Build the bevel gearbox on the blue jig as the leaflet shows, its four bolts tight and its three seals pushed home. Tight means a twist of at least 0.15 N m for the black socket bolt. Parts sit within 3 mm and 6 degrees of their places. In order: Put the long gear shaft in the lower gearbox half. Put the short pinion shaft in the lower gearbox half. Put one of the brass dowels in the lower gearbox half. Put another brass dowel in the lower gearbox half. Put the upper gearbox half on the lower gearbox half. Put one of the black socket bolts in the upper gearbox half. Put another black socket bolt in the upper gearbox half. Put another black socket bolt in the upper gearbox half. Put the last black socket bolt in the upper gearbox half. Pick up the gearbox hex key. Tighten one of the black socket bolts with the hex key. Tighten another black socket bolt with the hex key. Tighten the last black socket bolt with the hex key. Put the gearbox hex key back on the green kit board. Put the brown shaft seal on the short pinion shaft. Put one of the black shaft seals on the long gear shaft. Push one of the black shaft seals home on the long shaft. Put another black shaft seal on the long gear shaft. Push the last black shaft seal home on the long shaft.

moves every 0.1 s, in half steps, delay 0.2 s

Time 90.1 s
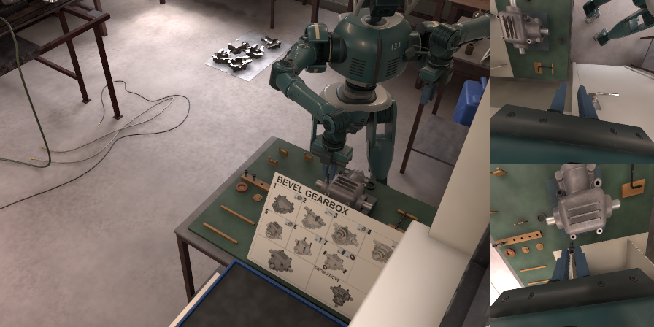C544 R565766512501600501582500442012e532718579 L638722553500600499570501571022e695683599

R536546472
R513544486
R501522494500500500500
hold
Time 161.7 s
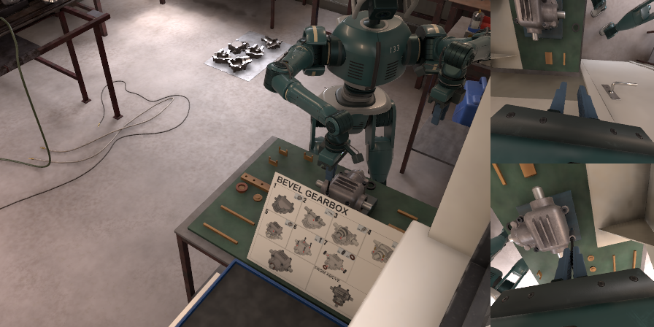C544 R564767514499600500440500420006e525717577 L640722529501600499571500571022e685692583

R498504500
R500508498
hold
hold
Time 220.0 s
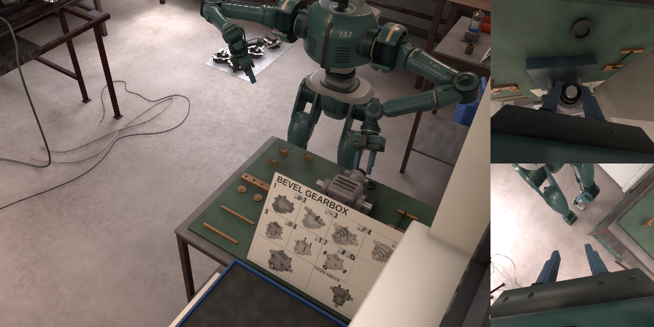C544 R503771656531594512536500407048e462727720 L599794547480567428577465446038e680732584

L450500545511468508500e400484438
L435500540514450511500
L434500534515438515500
L436500524513434515500
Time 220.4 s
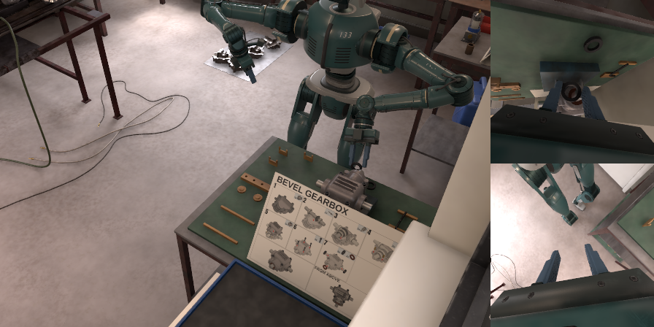C544 R503771656531594512536500407048e462727720 L594794556488569429586471457038e673732580

L436500514509432514500
L433500501506430513500
Re500500498 L435502489500430512500e380496499
L439502478496430511500e384470508
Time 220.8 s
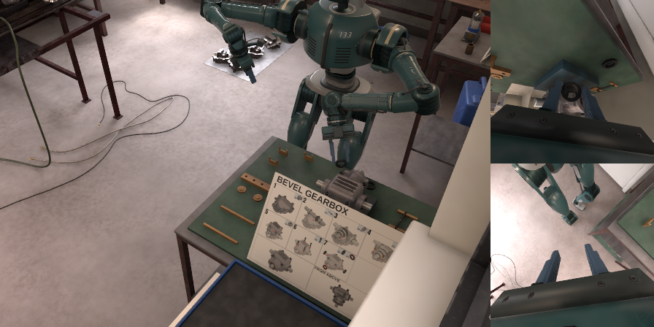C544 R503771656531594512536500407048e462727720 L580794560514575436599483501038e644733570

L443498466492432511500e389464517
L447498457490432508500e395472524
L451500450486432508500e400494529
L452500442483440505500
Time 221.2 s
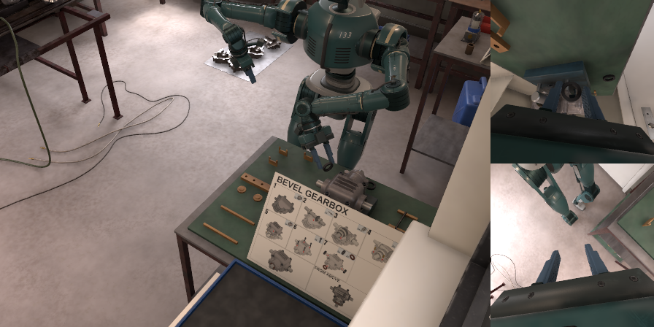C544 R503770656531594512536500407048e462727720 L568794555539575446586491550038e619730571

L455500438485452501500
L463500442490474500500
L467502449496492501500
L482500468
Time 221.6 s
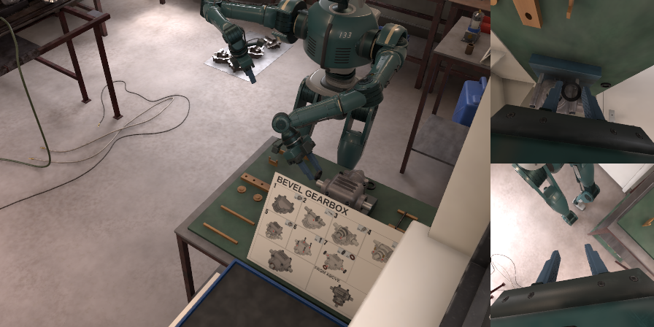C544 R503771656531594512536500407048e462727720 L558794543557571459559499581038e599732578

L495500485
hold
hold
hold
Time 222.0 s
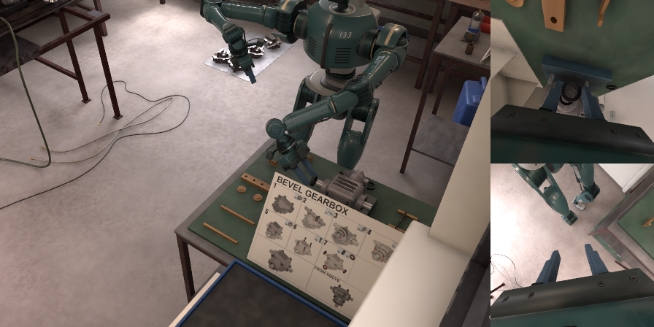C544 R503771656531594512536500407048e462727720 L554794538557571459558501581038e592735582

hold
hold
L500502498
hold
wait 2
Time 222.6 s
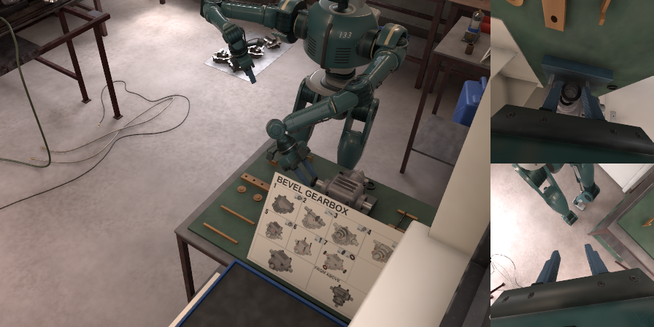C544 R503771656531594512536500407048e462727720 L554794537557571459558500581038e592735582

L505496495498500498500
L508492491
L510494490498500498500
L510498492
L510500492
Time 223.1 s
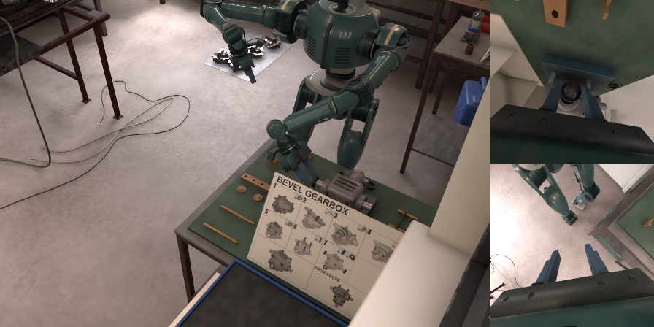C544 R503771656531594512536500407048e462727720 L555793536558570458558500581038e592735582

L512498490
L517500487
L521500486
L519500487
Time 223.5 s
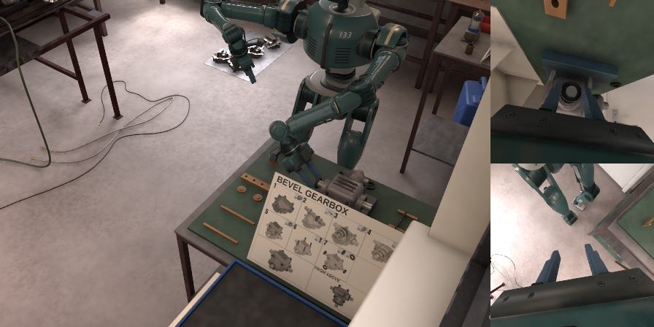C544 R503771656531594512536500407048e462727720 L558793534558570458558500581038e594734581

L514500489
L512500490
L510500492
L509500494
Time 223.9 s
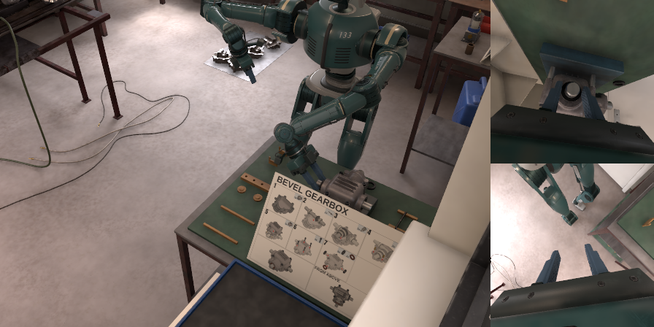C544 R503771656531594512536500407048e462727720 L562793532558570458558500581038e597734579

hold
hold
L502500498500500500510
L502500498500500500507
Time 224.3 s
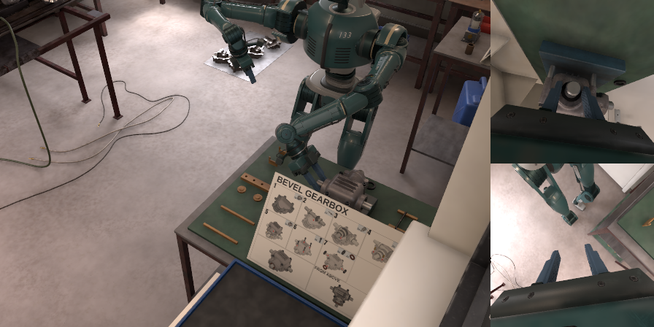C544 R503771656531594512536500407048e462727720 L562793531558570458558500581038e599733578

hold
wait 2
L493500503
L486502509
L486508511
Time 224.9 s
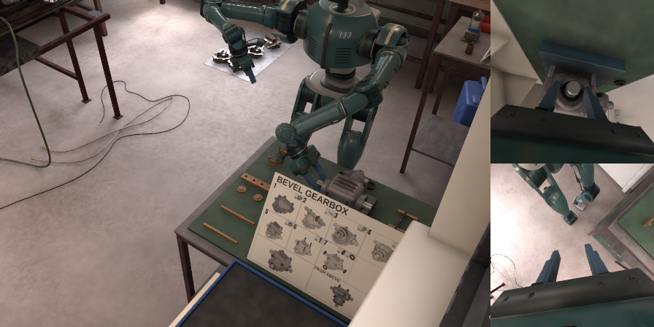C544 R503771656531594512536500407048e462727720 L562793531558570458558500581045e599733578

L490510508
hold
hold
L500500500
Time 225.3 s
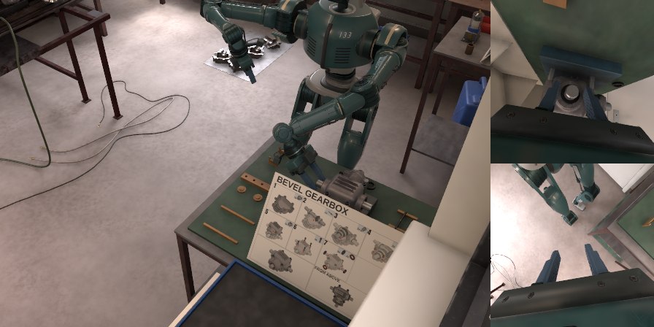C544 R503771656531594512536500407048e462727720 L560794533558570458558500581045e596734579

L500500500500500500482
hold
hold
hold
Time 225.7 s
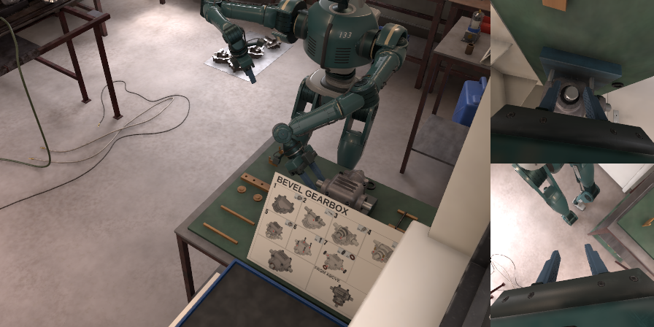C544 R503771656531594512536500407048e462727720 L560794533558570458558500581039e596734579

L502500498
L507500495
L510500492
L510500492
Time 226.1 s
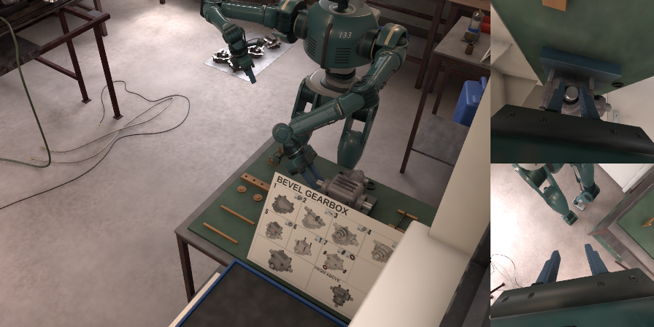C544 R503771656531594512536500407048e462727720 L560794533558570458558500581027e596734579

L509500494
L509500494
L509500494
L510500492
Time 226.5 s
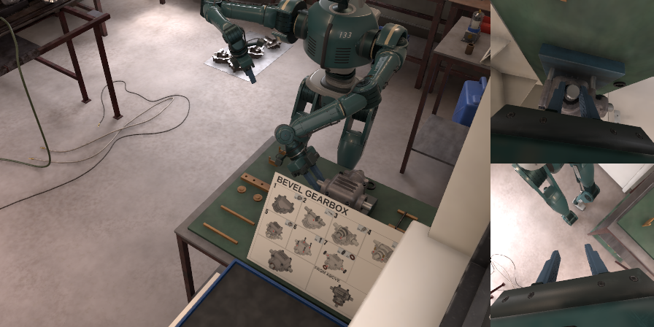C544 R503771656531594512536500407048e462727720 L562794531558570458558500581027e598734578

L512500490
hold
hold
L505500495
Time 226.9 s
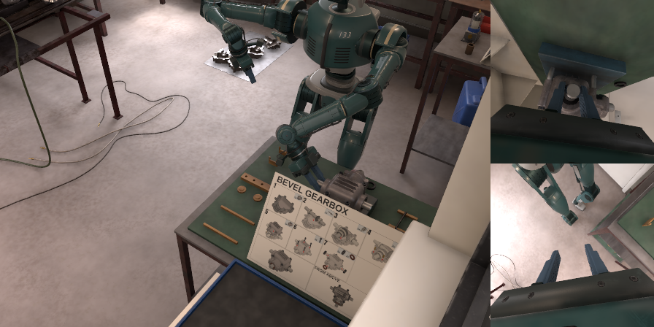C544 R503771656531594512536500407048e462727720 L563794531557571458559500581027e599734578

L500500500
L493500505498500498500
L488500508
L490500508
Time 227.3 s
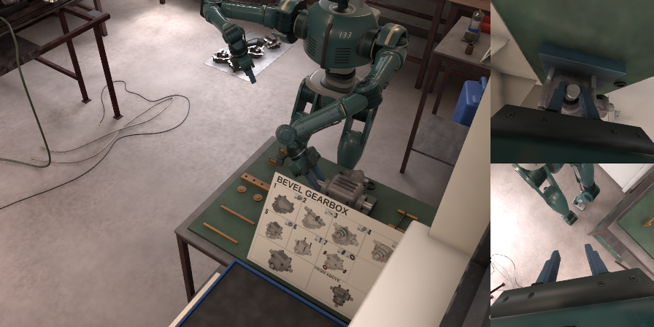C544 R503771656531594512536500407048e462727720 L563794531558570459558500581027e599734578

hold
hold
hold
L474476519
L450450535499500504525
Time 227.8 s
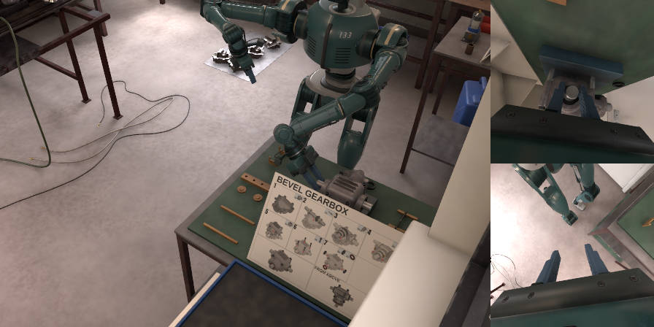C544 R503771656531594512536500407048e462727720 L561794532558570458558500581027e597734579

L460422529497498518500
L487408512493496533500
L512400502493494546500
L524404505495492548500
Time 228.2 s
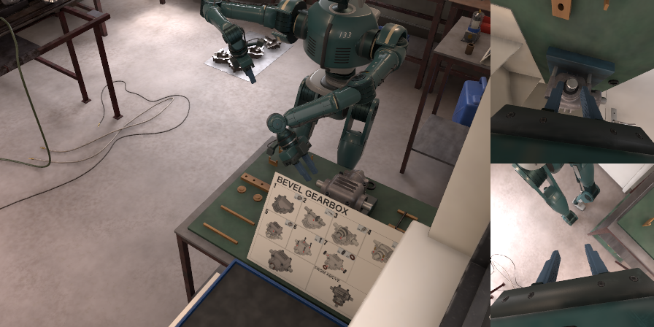C544 R503771656531594512536500407048e462727720 L554785537555572457558504581037e595729580

L543416510497492548500
L562430516498492551500
L582456520500490551500
L593476522503490549500
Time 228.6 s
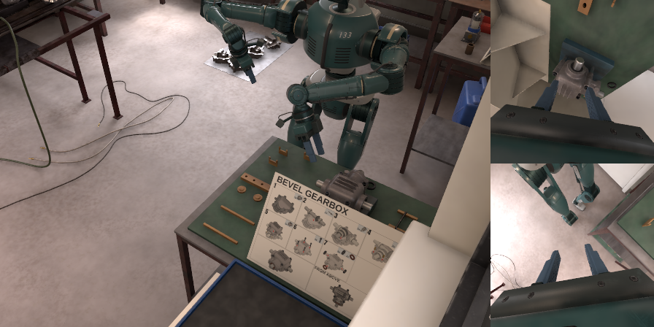C544 R503771656531594512536500407048e462727720 L559766538530584456549526583052e617716574

L597492525507490548500
L599498526509490549500
L597504525509490547500
L597508525511490547500
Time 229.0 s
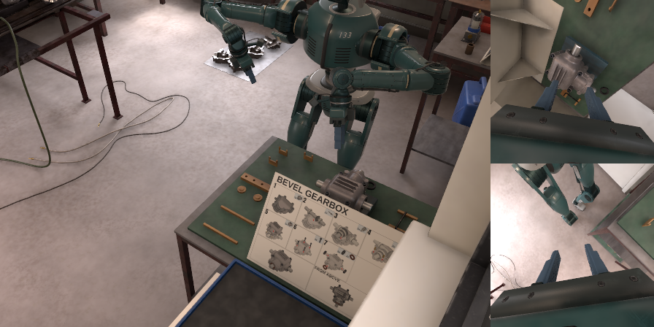C544 R503771656531594512536500407048e462727720 L577759543500590457531541586052e651717573

L593522524515490548500
L587538523517490546500
L568562517518490544500
L548580514520492545500
